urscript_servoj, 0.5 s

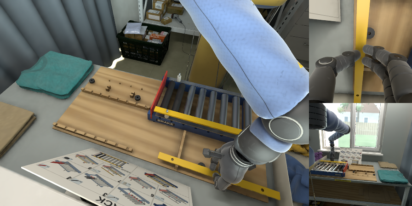R joints 87 11 -113 62 -68 8 -33, 932 -45 77, 1 0 -100, -100 8 -1, 2, tips 0 -11 176, 15 14 178, -15 14 177. Torso joints 827. Base. Camera 1105 -225 653, -57 -14 -81, -24 97 0
servoj([1.5239, 0.1960, -1.9702, 1.0777, -1.1832, 0.1329, -0.5675])
rq_move(251)
set_thumb([0.000, -0.011, 0.176])
set_index([0.015, 0.014, 0.178])
set_middle([-0.015, 0.014, 0.177])
set_torso([0.827])
set_base([0.000, 0.000, 0.0000])

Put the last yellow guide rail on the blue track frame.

servoj([1.5860, 0.2283, -1.9685, 1.1723, -1.2087, 0.1489, -0.5162])
rq_move(255)
set_thumb([0.000, 0.009, 0.166])
set_index([0.015, -0.001, 0.171])
set_middle([-0.015, -0.002, 0.171])
set_torso([0.825])
